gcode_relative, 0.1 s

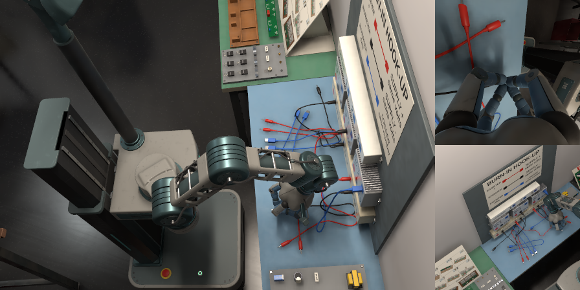R 442 -86 54, -47 -4 -88, -67 66 33, 7, tips 0 -15 153, 9 0 151, 0 11 152, -13 0 153. Base. Camera 469 -579 1377, -15 48 -87, 99 3 -16

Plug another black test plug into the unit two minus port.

G91 G1 X1.4 Y1.6 Z3.4 A-1.8 B-1.4 C-3.0 S0.0
